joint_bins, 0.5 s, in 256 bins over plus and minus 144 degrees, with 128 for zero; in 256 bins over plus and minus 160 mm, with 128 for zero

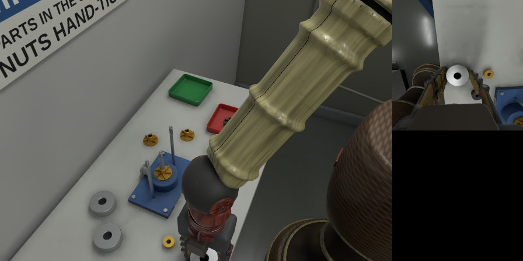R joints -57 23 37 85 0 34 -44, 350 487 26, 1 1 -100, 98 18 1, 59. Torso joints 261. Camera 229 692 670, 39 -56 -73, -82 -57 0

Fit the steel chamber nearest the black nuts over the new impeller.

128 125 127 129 128 131 128 102 128
